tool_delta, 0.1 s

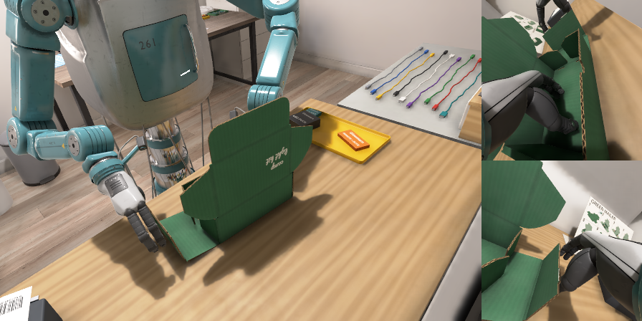R -205 469 411, 34 92 -18, 41 -31 -86, 59, tips 15 10 125, 21 83 126, 4 84 125. L -22 520 567, 0 100 -1, 37 1 93, 65, tips 15 -7 125, 21 -87 125, 4 -86 125. Base. Camera 537, -5 60 80, 100 8 0

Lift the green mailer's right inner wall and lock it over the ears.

R496493509496501496499t500502500i500496500m500497500 L503504517499501500496t503494500i500500500m500498502 B500500500
